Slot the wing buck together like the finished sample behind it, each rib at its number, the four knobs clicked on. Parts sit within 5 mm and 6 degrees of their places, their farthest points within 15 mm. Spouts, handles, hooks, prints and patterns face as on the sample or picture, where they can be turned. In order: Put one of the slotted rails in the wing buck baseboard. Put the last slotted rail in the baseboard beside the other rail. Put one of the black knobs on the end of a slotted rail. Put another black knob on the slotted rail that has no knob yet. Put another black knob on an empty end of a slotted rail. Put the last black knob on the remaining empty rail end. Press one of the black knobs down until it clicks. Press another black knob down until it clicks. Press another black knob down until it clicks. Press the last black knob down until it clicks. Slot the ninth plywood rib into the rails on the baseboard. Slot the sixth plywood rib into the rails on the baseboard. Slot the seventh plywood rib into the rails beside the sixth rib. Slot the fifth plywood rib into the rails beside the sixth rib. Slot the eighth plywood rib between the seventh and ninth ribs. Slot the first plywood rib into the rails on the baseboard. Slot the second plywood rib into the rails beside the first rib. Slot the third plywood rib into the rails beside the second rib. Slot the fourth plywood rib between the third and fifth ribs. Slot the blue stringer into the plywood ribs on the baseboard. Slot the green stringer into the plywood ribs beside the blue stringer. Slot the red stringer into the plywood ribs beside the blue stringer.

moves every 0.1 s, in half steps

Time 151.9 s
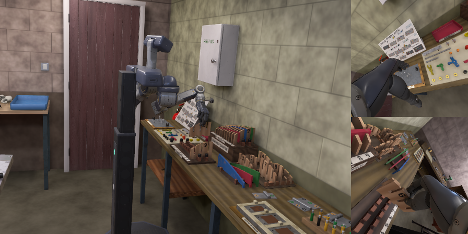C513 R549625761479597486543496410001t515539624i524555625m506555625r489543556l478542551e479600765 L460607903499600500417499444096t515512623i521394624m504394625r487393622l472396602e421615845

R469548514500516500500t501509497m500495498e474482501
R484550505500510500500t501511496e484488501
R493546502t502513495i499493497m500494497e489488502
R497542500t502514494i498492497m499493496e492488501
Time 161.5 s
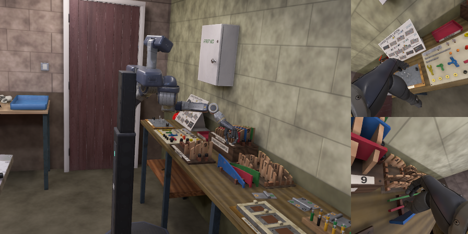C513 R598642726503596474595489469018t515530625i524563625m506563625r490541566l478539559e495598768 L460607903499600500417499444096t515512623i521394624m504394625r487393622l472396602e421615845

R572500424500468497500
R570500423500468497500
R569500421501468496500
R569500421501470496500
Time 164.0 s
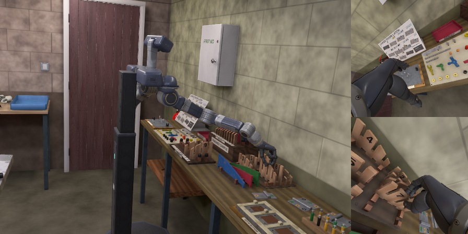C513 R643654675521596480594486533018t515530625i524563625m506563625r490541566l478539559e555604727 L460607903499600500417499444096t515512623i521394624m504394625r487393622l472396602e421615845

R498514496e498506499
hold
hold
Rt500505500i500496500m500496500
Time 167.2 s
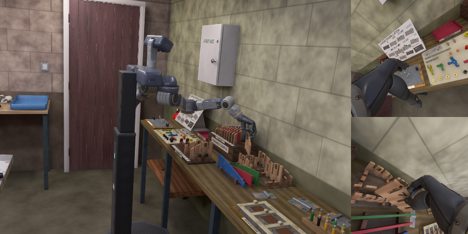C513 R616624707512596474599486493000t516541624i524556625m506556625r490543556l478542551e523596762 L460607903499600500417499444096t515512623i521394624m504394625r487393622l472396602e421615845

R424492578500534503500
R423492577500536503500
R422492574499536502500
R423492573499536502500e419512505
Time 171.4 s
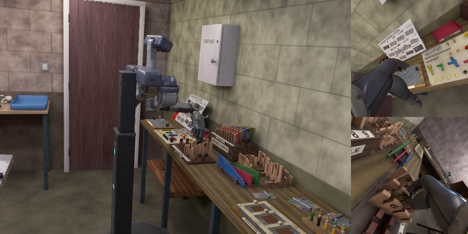C513 R548653755486597481540487409000t516542624i523556625m507556625r490543556l478542551e470599763 L460607903499600500417499444096t515512623i521394624m504394625r487393622l472396602e421615845

R498508496t501513495
Ri499492497
hold
hold
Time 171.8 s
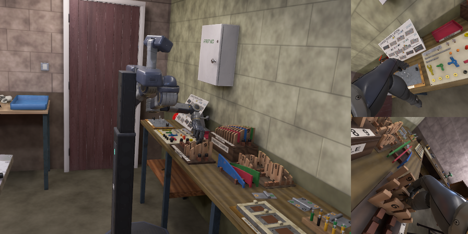C513 R547654755486597481540488409000t516542623i524556625m506555625r490543556l478542551e470600763 L460607903499600500417499444096t515512623i521394624m504394625r487393622l472396602e421615845

Rt500510496i498494498m500495498
Rt500512496i498493498
Rt501513495m500494497
hold
R498502499m499494497
R498504499
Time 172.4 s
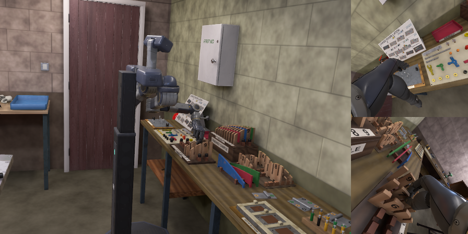C513 R547654755486597481540488409000t516542623i524556625m507555625r490543556l478542551e470600763 L460607903499600500417499444096t515512623i521394624m504394625r487393622l472396602e421615845

R500508497t500509497i499494498m499496498
Rt500503499i500498499m500498499
Rt500499500i500501500m501501500
Rt500498500i500502500m501502500
Rt500496500i500503500m501503500
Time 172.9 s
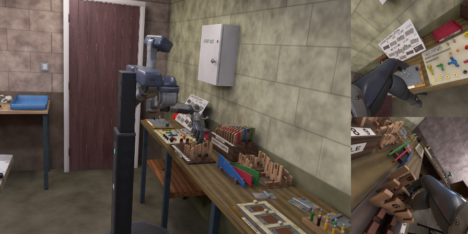C513 R548654755486597481540488409001t516541623i524557626m507557625r490543556l478542551e470600763 L460607903499600500417499444096t515512623i521394624m504394625r487393622l472396602e421615845

Rt500495500i500504500m500504500
Rt500490501i500505500m500505500r500498504l500499501
Rt500488502r500499503l501498505
Rt500488502r500498507l500499504
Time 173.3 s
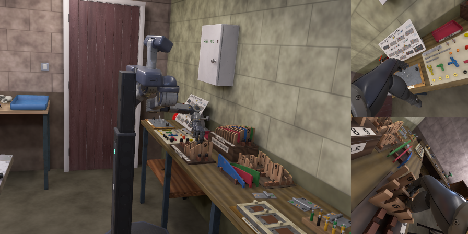C513 R548654755486597481540488409011t515536623i524562626m507562625r490542558l478540553e470600763 L460607903499600500417499444096t515512623i521394624m504394625r487393622l472396602e421615845

Rt500489502m499501501r500499504l500499503
Rt500493501l500500502
Rr500500502
Rt500499500l501500502
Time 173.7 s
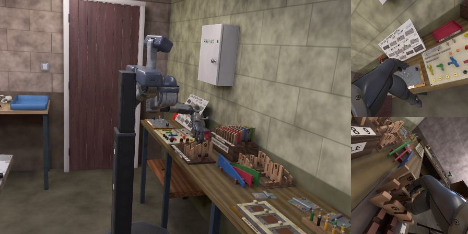C513 R548655755486597481540488409022t515526625i524563626m506563626r490541563l478540557e470600763 L460607903499600500417499444096t515512623i521394624m504394625r487393622l472396602e421615845

Rr500500502
Rt500501500r500500502l500500502
R498496499t500502500l500500502
R498476496500498500500t500502500r500499501
R502454494t500503500e495478506
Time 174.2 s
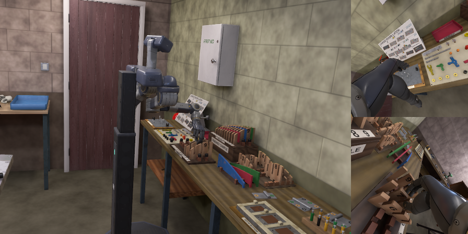C513 R548651755486597480541488409020t515528625i524563626m506563626r490540566l478540559e469599763 L460607903499600500417499444096t515512623i521394624m504394625r487393622l472396602e421615845

R521438488503490500500e500472510
R543434479503478500500t500502500e504474511
R559458471503470502500
R568486466503466502500
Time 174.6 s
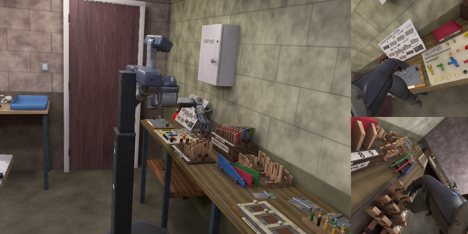C513 R558641751488597481556490418018t515530625i524563626m506563626r490540566l478540559e471594765 L460607903499600500417499444096t515512623i521394624m504394625r487393622l472396602e421615845

R572498464504464501500
R572502464504462501500e527500508
R571502465504462501500
R570502467506462502500
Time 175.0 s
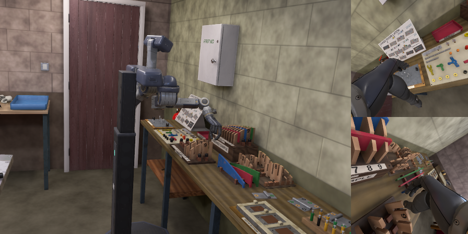C513 R574641744492598481577494436018t515531625i524563626m506563626r490540566l478540559e478595767 L460607903499600500417499444096t515512623i521394624m504394625r487393622l472396602e421615845

R571504468506462502500
R570506467505462504500
R570506467503462502500e560476513
R570506467503462502500
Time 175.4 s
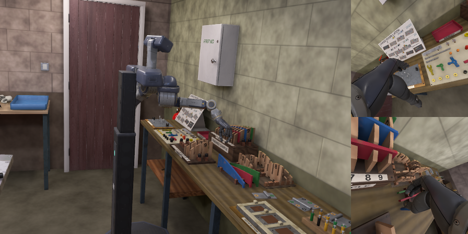C513 R590642737494598481592498461018t515531625i524563626m506563626r490540566l478540559e490591770 L460607903499600500417499444096t515512623i521394624m504394625r487393622l472396602e421615845

R567506467505462504500
R566508469505462504500
R564510468503462502500
R564510468502462501500
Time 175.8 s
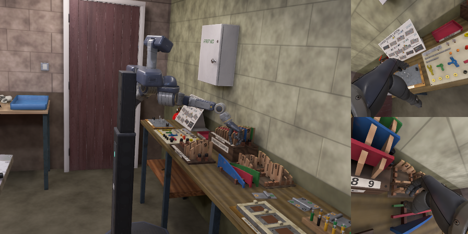C513 R605644730496598482599502488018t515531625i524563626m506563626r490540566l478540559e507586770 L460607903499600500417499444096t515512623i521394624m504394625r487393622l472396602e421615845

R562510471502462504500
R560510470502462504500e585490473
R560512470502462504500e581494468
R557512470500464503500e579502461
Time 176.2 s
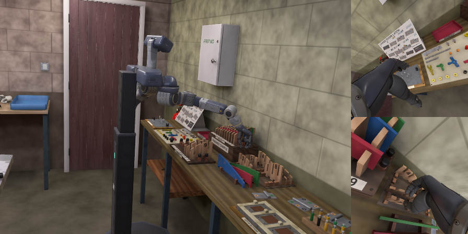C513 R619646724498598482599505516018t515531625i524563626m506563626r490540566l478540559e526584764 L460607903499600500417499444096t515512623i521394624m504394625r487393622l472396602e421615845

R550512473500468503500e570504460
R542512477500472503500
R526516485499482502500
R512522491500492500500
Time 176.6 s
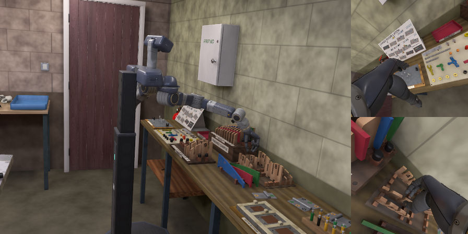C513 R627650720498598481594508533018t515531625i524563626m506563626r490540566l478540559e538585757 L460607902499600500417499444096t515512623i521394624m504394625r487393622l472396602e421615845

R502514497
R500504497
hold
hold
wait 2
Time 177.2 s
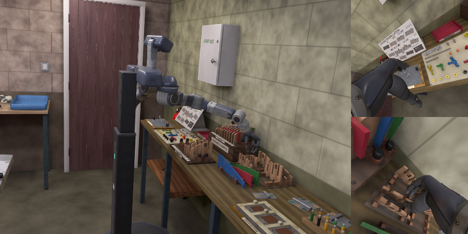C513 R627651720499598481594507533018t515531625i524563626m506563626r490540566l478540559e539586756 L460607903499600500417499444096t515512623i521394624m504394625r487393622l472396602e421615845

R499512494
R499524494
R499526494
R500522497
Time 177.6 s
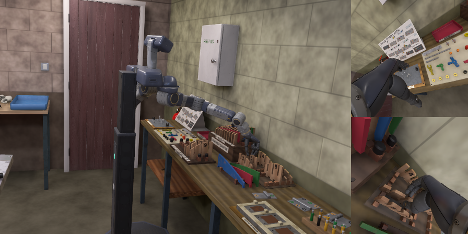C513 R627656719499598481594507533018t515531625i524563626m506563626r490540566l478540559e539589755 L460607903499600500417499444096t515512623i521394624m504394625r487393622l472396602e421615845

R498514499
hold
hold
Rt500505500i500495500m500495500
Rt500506500i500494500m500494500
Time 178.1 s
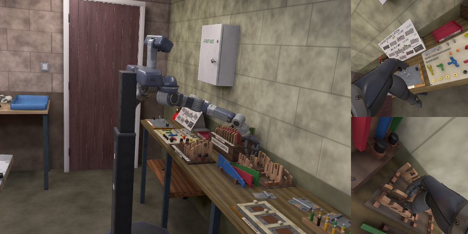C513 R627657720499598481594507533016t515531625i524562626m506562626r490540566l478540559e539590755 L460607903499600500417499444096t515512623i521394624m504394625r487393622l472396602e421615845

Rt500506500i500494500m500494500
Rt500506500i500494500m500494500
Rt500505500i500494500m500494500
Rt500502499i499498499m500498499
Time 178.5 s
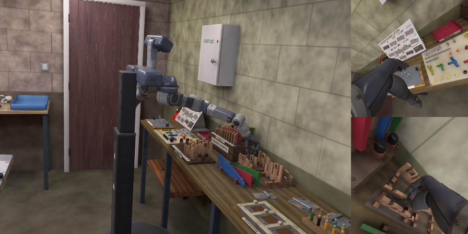C513 R627657720499598481594507533004t515536625i525556626m506555626r490540566l478540559e539590755 L460607903499600500417499444096t515512623i521394624m504394625r487393622l472396602e421615845

Rt501509497i499497498m500497498l500500499
Rt501515494i498495497m500495496r500500497l500500497
Rt502518493i498492497m499493496l501500497
Rr500500497
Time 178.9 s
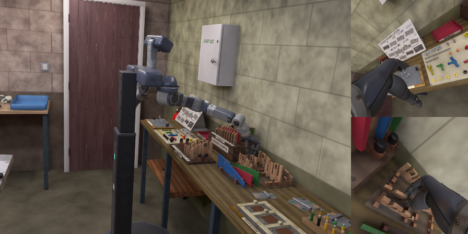C513 R627657720499598481594507533001t515539624i524555625m506555625r490540563l478540557e539590755 L460607903499600500417499444096t515512623i521394624m504394625r487393622l472396602e421615845

Rm499492496r500500497l501501498
Rl500500498
Rr500500497l500500498
R498496496r500500497l500500498
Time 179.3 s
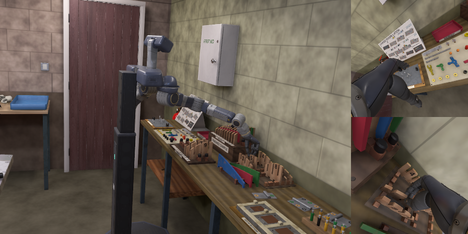C513 R627657720499598482594507533001t515540624i524555625m506555625r491540560l479540555e539590755 L460607903499600500417499444096t515512623i521394624m504394625r487393622l472396602e421615845

R498478496e503482502
R500452497r500501498l500501498
R498424499
R496404499500498500500e496450512
